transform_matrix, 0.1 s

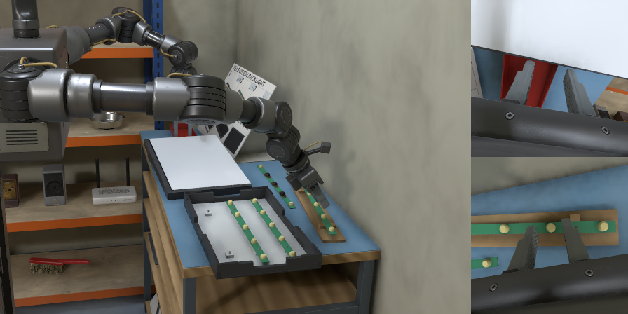R 788 -182 892, 57 6 -82, 10 -99 0, 33. L 493 479 888, -1 7 -100, -99 -10 0, 40. Camera 263 -1584 1519, 19 93 -33, 98 -19 3
right matrix: 0.815 0.103 0.571 0.788 0.083 -0.995 0.061 -0.182 0.574 -0.002 -0.819 0.892; gripper: 0.033
left matrix: 0.103 -0.995 -0.007 0.493 -0.993 -0.103 0.066 0.479 -0.066 0.000 -0.998 0.888; gripper: 0.040

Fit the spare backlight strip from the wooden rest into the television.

right matrix: 0.814 0.098 0.572 0.801 0.080 -0.995 0.057 -0.178 0.575 -0.001 -0.818 0.884
left matrix: 0.103 -0.995 -0.007 0.493 -0.993 -0.103 0.066 0.479 -0.066 0.001 -0.998 0.888
